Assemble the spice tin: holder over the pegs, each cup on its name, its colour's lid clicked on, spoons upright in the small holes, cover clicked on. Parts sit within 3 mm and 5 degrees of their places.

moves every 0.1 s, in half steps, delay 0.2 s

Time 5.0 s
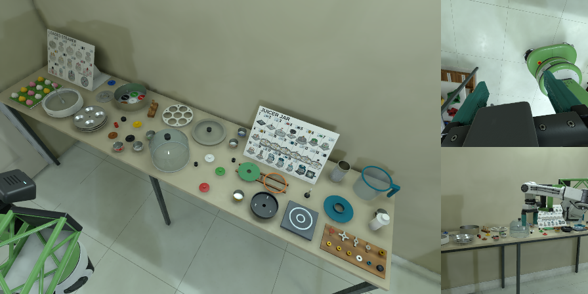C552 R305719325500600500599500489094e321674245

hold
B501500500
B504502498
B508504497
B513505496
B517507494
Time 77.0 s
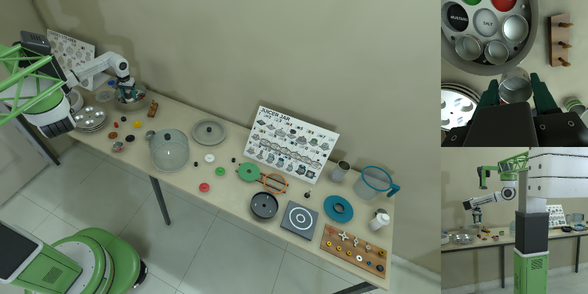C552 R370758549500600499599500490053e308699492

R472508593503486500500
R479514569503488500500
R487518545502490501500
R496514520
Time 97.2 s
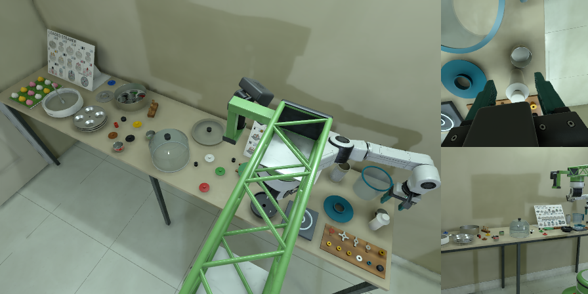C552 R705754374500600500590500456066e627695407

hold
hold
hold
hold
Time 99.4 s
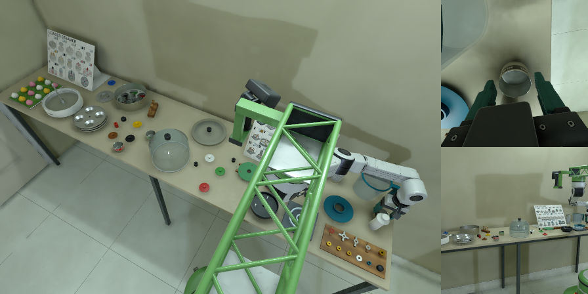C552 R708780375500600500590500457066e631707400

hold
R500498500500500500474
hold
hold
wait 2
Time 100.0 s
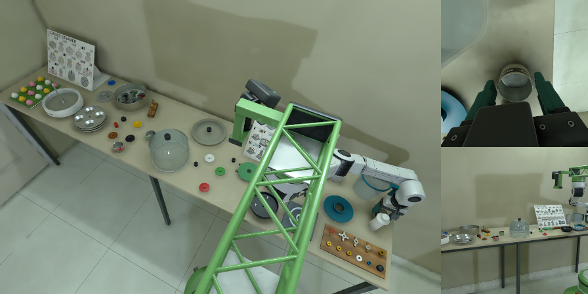C552 R708782375500600500590500457066e631708399

hold
hold
hold
hold
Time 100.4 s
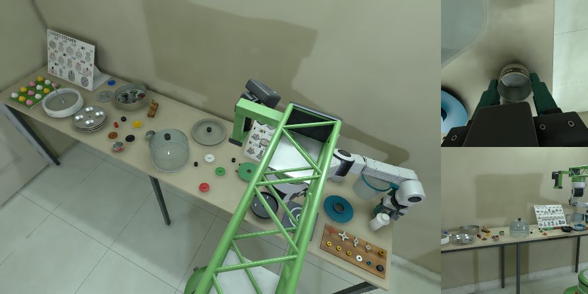C552 R708782375500600500590500457052e631708399

hold
R500476500
R500450500
R500424500
R500408500500500500500
R500396500e503448524
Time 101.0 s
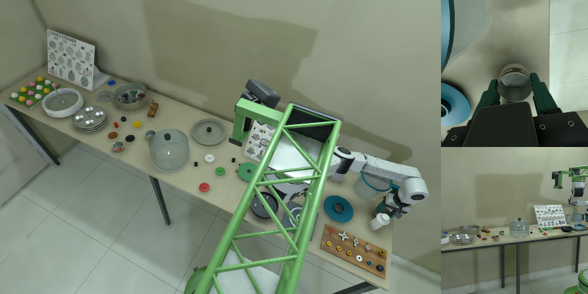C552 R708776375500600500590500457052e631706401

R500394500
R500398500500500500500
R498406499
R498426499
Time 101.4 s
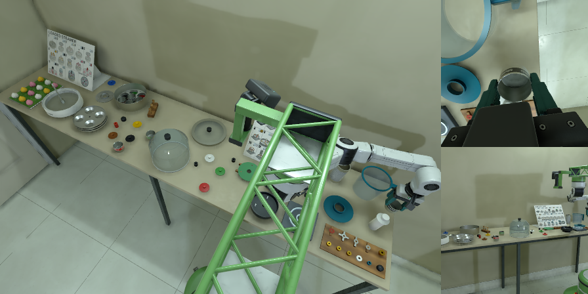C552 R708754375500600500590500457052e632697405

R498450499
R500474500
R500492500
hold
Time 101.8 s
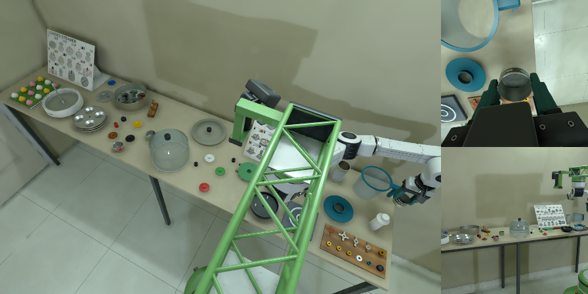C552 R708740375501600500590499457052e632690407

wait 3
B500502500
B500505500
B500509500
B499513500
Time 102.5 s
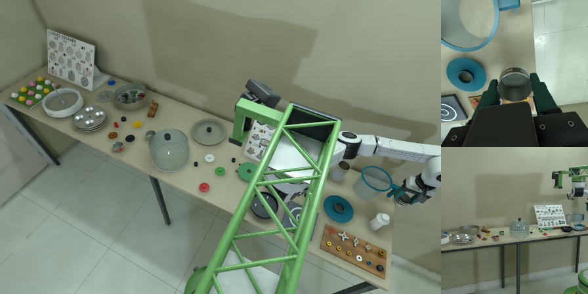C552 R708740375500600500590500457052e632689407

B499516500
B499519500
B499523500
B499527500
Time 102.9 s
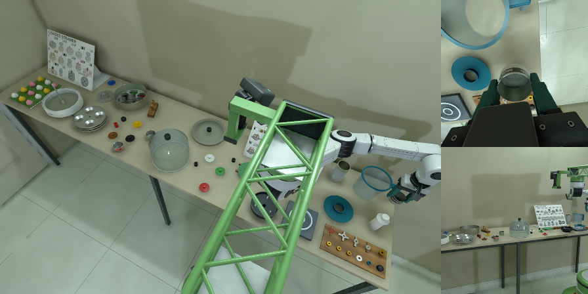C552 R703740377500600500590500457052e627689409

B499531500
B499534501
B499537501
B499540500
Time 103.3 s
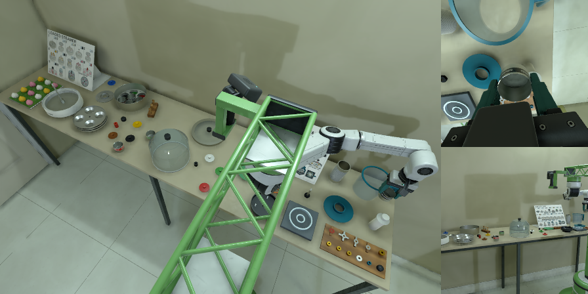C552 R692740382500600500590500457052e616689414

B498543500
B498546500
B498549500
B498552501
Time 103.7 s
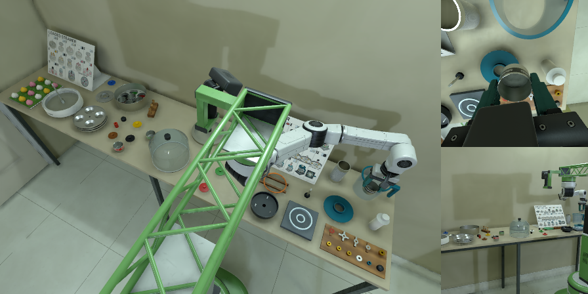C552 R676740390500600500590500457052e600689422

B498554501
B498556500
B498559500
B498561501
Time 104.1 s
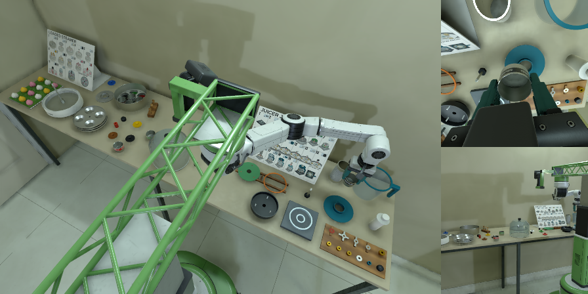C552 R655740400501600500590500457052e579689432

B498562501
B497563500
B497565500
B498567501
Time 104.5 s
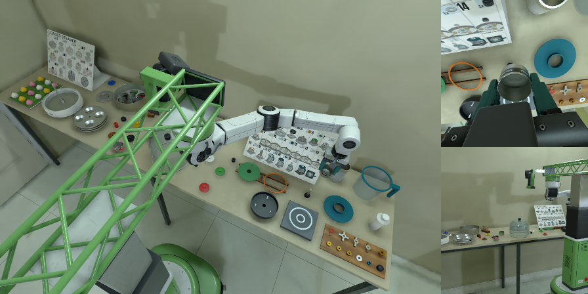C552 R630740411501600500591500458052e554689443

B498568501
B497569500
B497569500
B498569501
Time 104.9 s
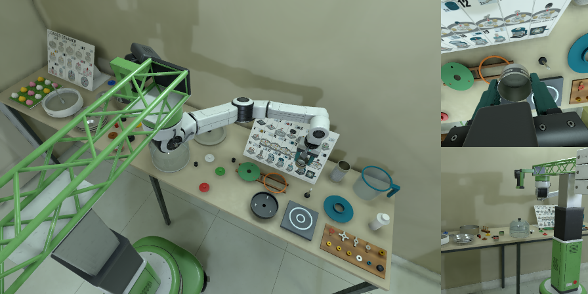C552 R603740424500600500591500458052e527689456

B498570501
B497570500
B497570500
B497570501
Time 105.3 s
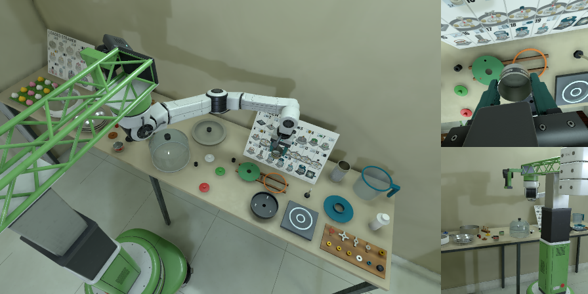C552 R575740437500600500591500458052e499689469

B497569501
B498568501
B498567501
B497567500
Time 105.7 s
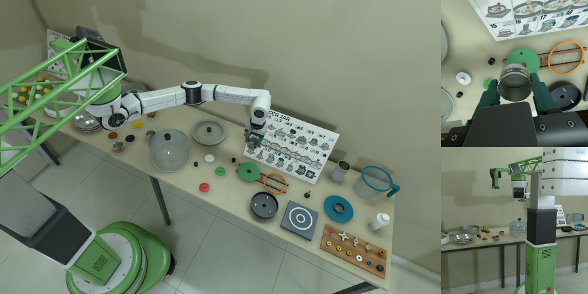C552 R546740450501600500591499458052e470689481

B497565500
B498563501
B498562501
B498560500
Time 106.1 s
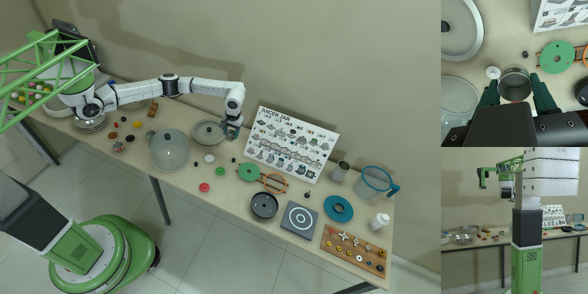C552 R519740462501600500591499458052e443689494

B498558500
B498556500
B498554501
B498551501
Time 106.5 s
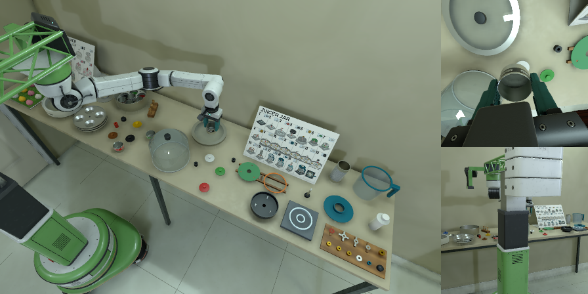C552 R494740473501600500591500458052e418689505

B498548500
B498545500
B498543500
B499540500
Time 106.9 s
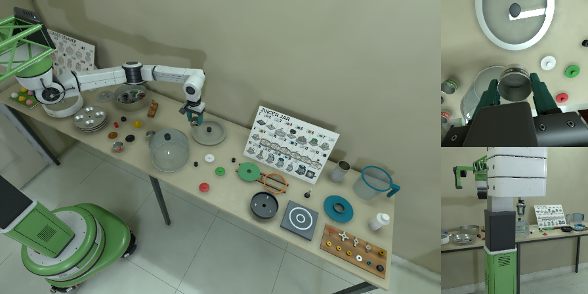C552 R473740483501600500591499458052e397689514

B499536501
B499533501
B499530500
B499526500
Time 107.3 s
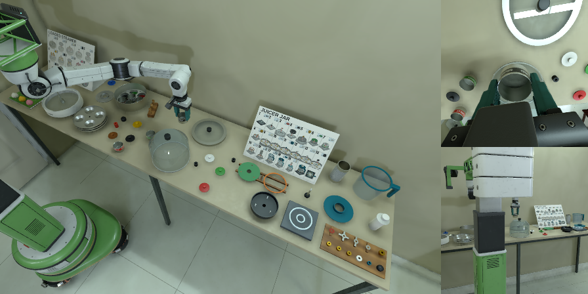C552 R456740491501600500591499459052e380689522

B499523500
B499519500
B499515500
B500512500
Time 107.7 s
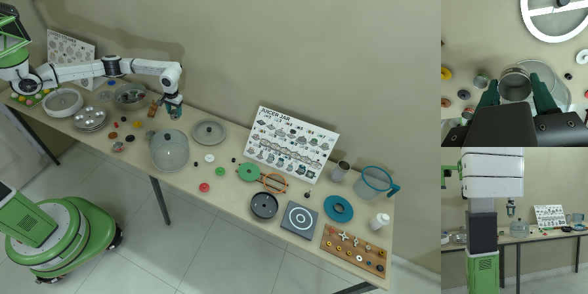C552 R445740495501600500591500459052e369689527

B500509500
hold
hold
hold
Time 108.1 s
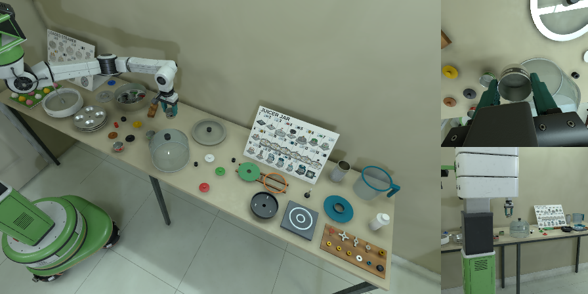C552 R440740498501600500591499459052e364689529

hold
hold
hold
R481502515500492500500
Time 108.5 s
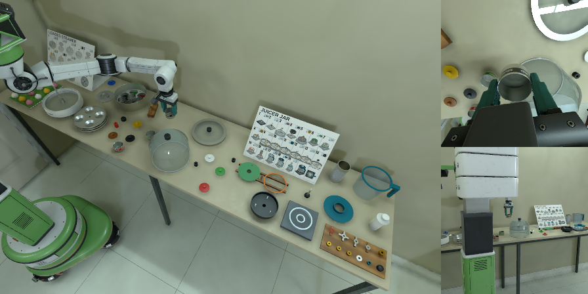C552 R440740498501600500591500459052e364689529

R461506532502484501500
R440512554499478502500
R428514564499472502500
R421514572500468500500e421524569
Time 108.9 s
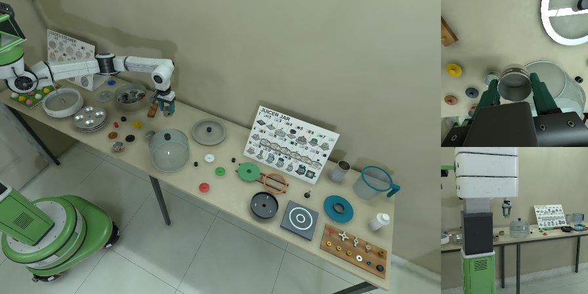C552 R435741502500600501594500465052e360691533

R420514570500468500500
R417514571499468502500
R418516572500468503500
R418514572500468503500e412518545
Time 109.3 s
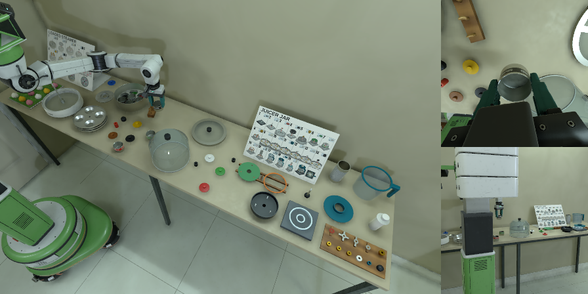C552 R418744517501600500599499488052e344697547

R420514570500468500500e410494548
R418514572500468500500e406494543
R418514572499468502500e409506531
R420516570499468502500e408514523
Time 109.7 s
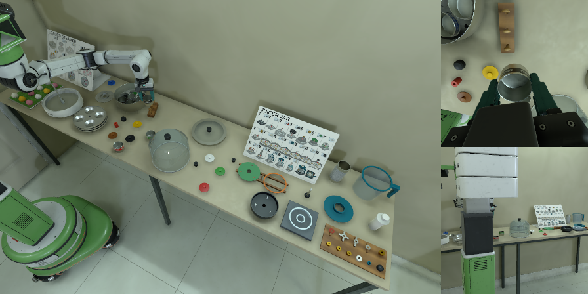C552 R401747533501600501599499511052e325700557

R420514570500468500500
R418514572502468501500
R418516572502468501500
R418516572500468500500e414510501
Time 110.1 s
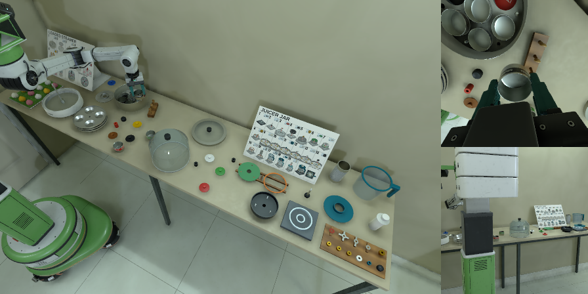C552 R384751548501600500594499535052e305703563

R418514572499468502500e413506499
R420514570499468502500e420508494
R421516569500468500500e424510489
R424518569502468501500e431510487
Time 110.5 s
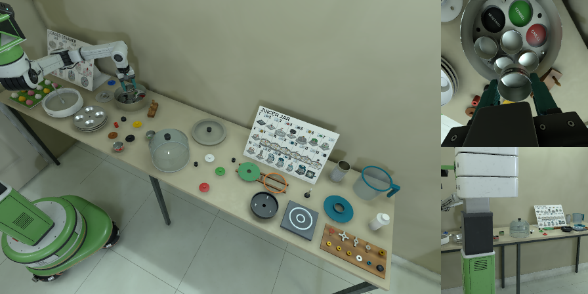C552 R368754561500600500585500553052e286706563

R429520563502468501500e441510485
R449524546500474500500e458512487
R469524526500484500500
R487516512502492501500
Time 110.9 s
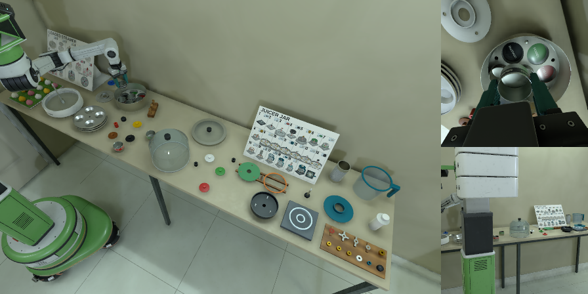C552 R351758577500600500568500574052e272708560

hold
hold
hold
R501514498498500499500
R501534498
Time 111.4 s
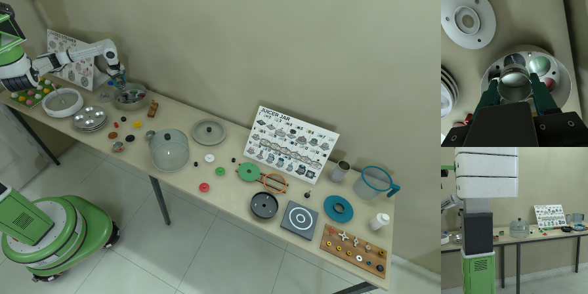C552 R348761579500600500564500577052e268710559

R500550500
R499556502
R500548500e501518490
R498534499
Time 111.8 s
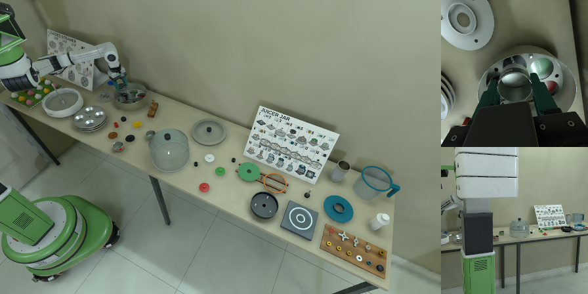C552 R348768579500600500564500577052e269713557

R500516500
hold
hold
hold
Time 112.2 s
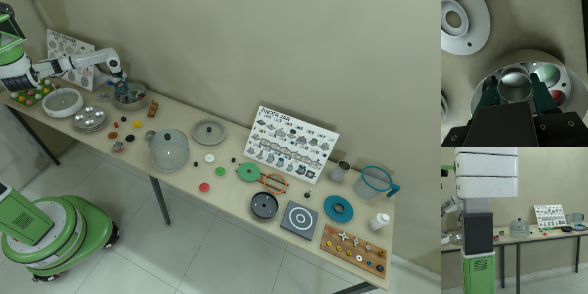C552 R348775579500600500564500577052e269716556

R500502500
R500506500
R498510499
R498514499
R500522500
